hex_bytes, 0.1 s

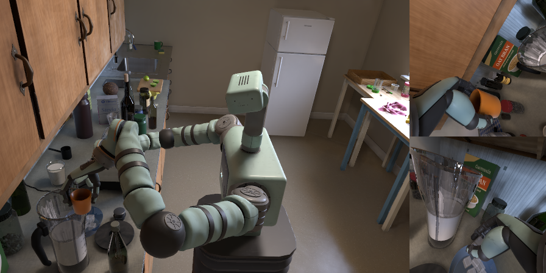R -400 842 933, 15 92 -37, -92 -1 -39, 15, tips 14 25 104, 18 47 104, 3 58 106. L -277 572 626, -2 94 -34, 96 11 26, 42, tips 14 -12 104, 18 -67 105, 3 -66 105. Base. Camera 1036, 4 50 87, 100 -7 0

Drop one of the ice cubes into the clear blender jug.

8B67EF7197DC82C861FF9800800800800800800800800800800800800800800800AA2800800800800800800800800800800800800
